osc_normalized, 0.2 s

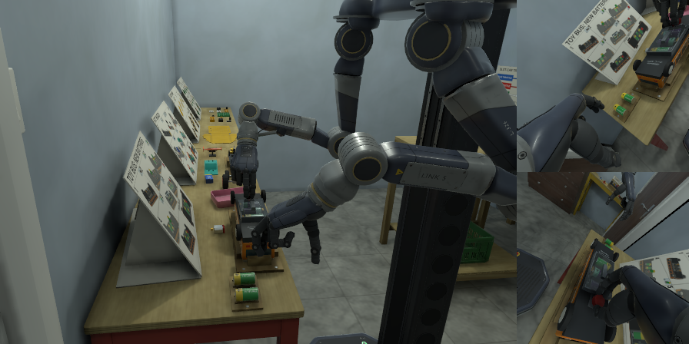R 380 -148 111, 1 0 -100, 17 98 0, 17, tips 15 30 125, 24 62 125, 7 62 124, -10 42 56, -22 41 51. L 350 254 153, 0 0 -100, -91 42 0, 90, tips 15 5 124, 23 -99 126, 6 -100 125, -10 -40 66, -21 -39 60. Base. Camera 495 844 530, -13 -93 -34, -99 13 2

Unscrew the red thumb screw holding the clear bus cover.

[0.000, 0.000, 0.000, -0.001, -0.005, 0.650, 0.95, 0.000, 0.000, 0.000, 0.000, 0.000, 0.000, 0.000, 0.000, 0.000, 0.000, 0.000, 0.000, 0.000, 0.000, 0.000, 0.002, -0.002, 0.000, 0.000, 0.000, 0.000, -0.87, 0.000, 0.000, 0.000, 0.000, 0.000, 0.000, 0.000, 0.000, 0.000, 0.000, 0.000, 0.000, 0.000, 0.000, 0.000, 0.000, 0.000, 0.000]
